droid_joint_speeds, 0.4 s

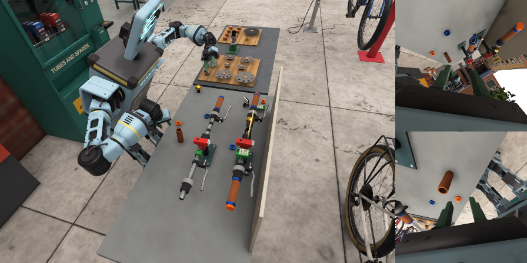R joints 102 68 -66 144 -80 75 135, 324 -177 154, 0 44 -90, -87 -44 -21, 39. L joints 128 89 -98 117 -35 54 67, 434 283 232, 21 -86 -45, 74 -16 65, 49. Torso joints 386. Base. Camera 804 -928 987, -26 65 -72, 95 31 -6

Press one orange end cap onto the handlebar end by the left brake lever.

[0.11, -1.16, -0.40, -0.15, -0.63, 0.49, 0.69, 0.65, 0.00, 0.00, 0.00, 0.00, 0.00, 0.00, 0.00, 0.56, 0.000, 0.000, 0.000, 0.000]
